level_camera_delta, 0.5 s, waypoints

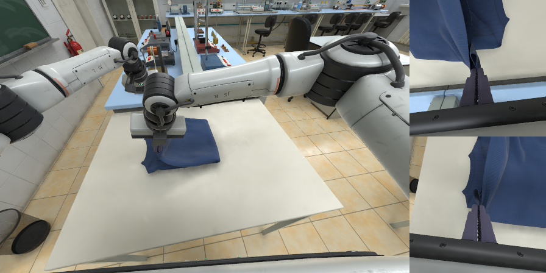R -162 375 288, -32 92 23, 93 26 24, 3. L -227 374 541, 4 94 33, -99 9 -13, 3. Base. Head -3 48. Camera 1334, 0 74 67, 100 0 0

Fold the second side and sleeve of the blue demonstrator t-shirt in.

R476551496495501497501 L478551495494499503501 B500500500
